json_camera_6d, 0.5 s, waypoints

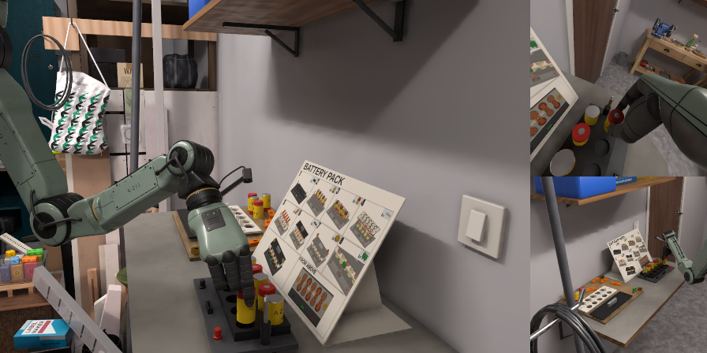R -36 204 755, 23 94 27, 27 20 -94, 16, tips 20 31 148, 20 78 150, 9 54 76, -14 51 68. Base. Camera 453, 2 -98 -20
{"arm": {"position": [-0.036, 0.204, 0.755], "rotation": [0.935, -0.291, 0.204, 0.269, 0.202, -0.942], "gripper": 0.016, "thumb": [0.020, 0.031, 0.148], "index": [0.020, 0.078, 0.150], "middle": [0.009, 0.054, 0.076], "ring": [-0.014, 0.051, 0.068]}, "base": [0.000, 0.000, 0.000]}

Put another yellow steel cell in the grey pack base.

{"arm": {"position": [-0.038, 0.210, 0.756], "rotation": [0.935, -0.291, 0.204, 0.269, 0.202, -0.942], "gripper": 0.000, "thumb": [0.021, 0.039, 0.146], "index": [0.022, 0.069, 0.148], "middle": [0.009, 0.054, 0.077], "ring": [-0.014, 0.050, 0.068]}, "base": [0.000, 0.000, 0.000]}
